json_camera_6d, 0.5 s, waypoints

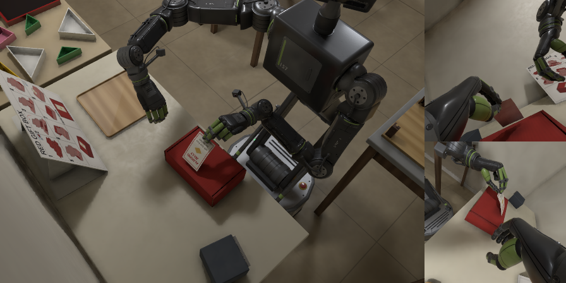R -192 -103 1247, -7 49 87, 63 70 -34, 29, tips 15 25 124, 21 69 125, 4 69 125, -12 70 122, -28 72 109. L -15 -11 1182, -75 65 14, 30 15 94, 0, tips 15 -41 123, 22 -51 125, 6 -52 124, -10 -44 56, -22 -42 51. Base. Camera 1171, 5 -52 -85
{"right": {"position": [-0.192, -0.103, 1.247], "rotation": [0.773, -0.521, 0.362, 0.629, 0.698, -0.341], "gripper": 0.029, "thumb": [0.015, 0.025, 0.124], "index": [0.021, 0.069, 0.125], "middle": [0.004, 0.069, 0.125], "ring": [-0.012, 0.070, 0.122], "little": [-0.028, 0.072, 0.109]}, "left": {"position": [-0.015, -0.011, 1.182], "rotation": [-0.591, -0.748, 0.303, 0.298, 0.147, 0.943], "gripper": 0.000, "thumb": [0.015, -0.041, 0.123], "index": [0.022, -0.051, 0.125], "middle": [0.006, -0.052, 0.124], "ring": [-0.010, -0.044, 0.056], "little": [-0.022, -0.042, 0.051]}, "base": [0.000, 0.000, 0.000]}

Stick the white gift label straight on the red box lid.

{"right": {"position": [-0.169, -0.077, 1.235], "rotation": [0.774, -0.521, 0.361, 0.629, 0.699, -0.340], "gripper": 0.030, "thumb": [0.015, 0.024, 0.125], "index": [0.021, 0.069, 0.125], "middle": [0.004, 0.069, 0.125], "ring": [-0.012, 0.070, 0.122], "little": [-0.028, 0.072, 0.109]}, "left": {"position": [-0.014, -0.003, 1.197], "rotation": [-0.600, -0.748, 0.283, 0.283, 0.133, 0.950], "gripper": 0.000, "thumb": [0.016, -0.058, 0.116], "index": [0.020, -0.040, 0.120], "middle": [0.005, -0.044, 0.120], "ring": [-0.010, -0.043, 0.056], "little": [-0.022, -0.042, 0.051]}, "base": [0.000, 0.000, 0.000]}
